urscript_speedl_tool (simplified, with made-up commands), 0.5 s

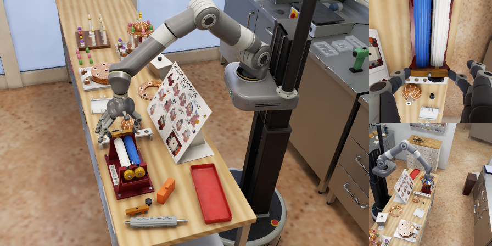R -209 1170 1347, -2 100 -2, -95 -3 -32, 88, tips 0 -59 176, 30 95 176, 0 52 178, -30 96 176. Base. Camera 1333, 3 64 77, 100 -5 0

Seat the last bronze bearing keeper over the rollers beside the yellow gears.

speedl(in_tool([0.009, 0.002, -0.059, 0.00, 0.00, 0.00]), a=5)
rq_move(85)
set_thumb([0.000, -0.010, 0.001])
set_index([0.000, 0.036, -0.020])
set_middle([0.000, 0.019, 0.000])
set_ring([0.000, 0.033, -0.017])
set_base([0.000, 0.000, 0.000])
